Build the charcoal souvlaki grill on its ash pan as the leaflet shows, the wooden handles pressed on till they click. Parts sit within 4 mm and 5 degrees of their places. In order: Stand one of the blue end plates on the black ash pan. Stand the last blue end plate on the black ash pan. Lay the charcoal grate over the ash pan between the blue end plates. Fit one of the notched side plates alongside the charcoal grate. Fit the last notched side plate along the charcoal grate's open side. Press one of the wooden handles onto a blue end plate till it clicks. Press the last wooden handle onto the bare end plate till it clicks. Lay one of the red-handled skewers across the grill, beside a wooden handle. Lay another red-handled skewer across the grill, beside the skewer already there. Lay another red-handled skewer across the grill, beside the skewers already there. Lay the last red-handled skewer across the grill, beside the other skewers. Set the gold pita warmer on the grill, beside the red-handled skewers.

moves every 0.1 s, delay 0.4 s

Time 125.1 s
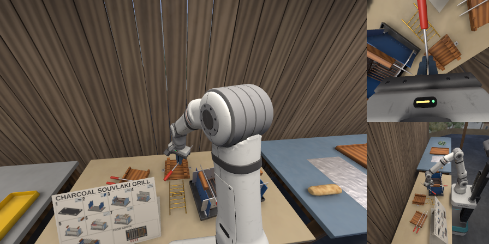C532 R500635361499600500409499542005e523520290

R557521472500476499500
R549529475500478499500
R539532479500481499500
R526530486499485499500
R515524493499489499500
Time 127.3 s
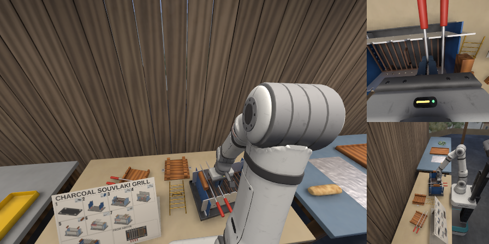C532 R543658341500600500403500476005e536520290

R500501500
R500501500500499500510
R500501500500499500508
hold
hold
hold
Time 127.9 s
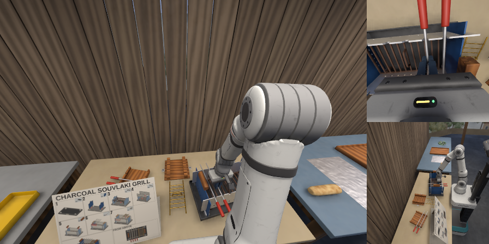C532 R543659341500600500403500476005e536521293

R500494500
R500488500
R500482500
R500478500500501500511
R495470504500505500500
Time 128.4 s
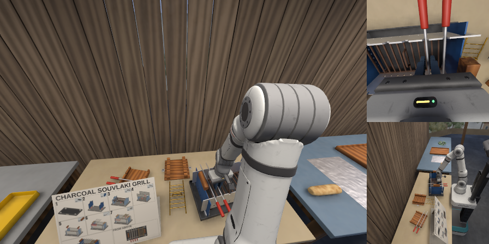C532 R543659341500600500403500475013e536521292

R488463509500510500500
R474459516500518500500
R461462522500525500500
R448472523500529500500
R440483521500529500500
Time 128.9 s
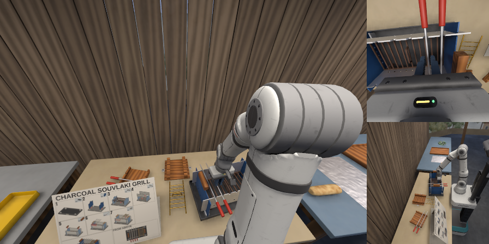C532 R541646342500600500402500482024e534518280

R436496516500528500500
R434506513500526500500
R434514511500525501500
R434517511500524501500
R435520510500523501500
